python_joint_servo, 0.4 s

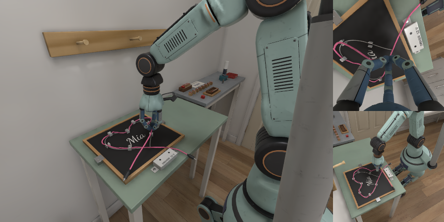R joints -13 2 115 -3 52 -106, 374 82 892, -1 0 -100, -51 86 0, 0, tips 0 -5 147, 5 3 148, -10 6 148. Torso joints 129. Base. Camera -10 448 1271, 56 -66 -50, -75 -66 3
arm.servo_j([-0.219, 0.039, 2.001, -0.057, 0.911, -1.856])
arm.gripper.move(0.000)
arm.move_thumb(0.000, -0.005, 0.147)
arm.move_index(0.005, 0.003, 0.148)
arm.move_middle(-0.010, 0.006, 0.148)
torso.move(0.129)
base.move(0.000, 0.000, 0.000)

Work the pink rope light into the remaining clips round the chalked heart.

arm.servo_j([-0.211, 0.041, 2.001, -0.043, 0.917, -1.958])
arm.gripper.move(0.037)
arm.move_thumb(0.000, 0.021, 0.129)
arm.move_index(-0.026, -0.015, 0.118)
arm.move_middle(0.024, -0.014, 0.119)
